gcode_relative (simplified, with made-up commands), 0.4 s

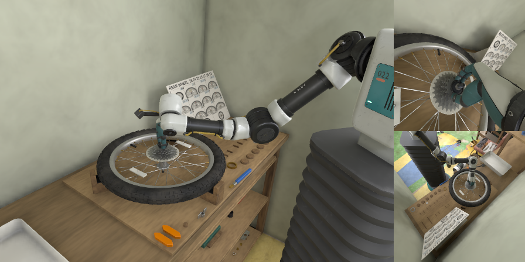R 504 -487 941, 0 -1 -100, -4 -100 1, 35, tips 15 22 124, 24 72 125, 6 73 125, -10 43 56, -22 42 51. Base. Camera 665 454 1477, -27 -85 -45, -96 28 4

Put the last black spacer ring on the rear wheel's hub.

G91 G1 X-0.4 Y0.7 Z-1.8 A0.0 B0.0 C0.0 S20.1
M100 (thumb) -2.4 -0.1 0.0
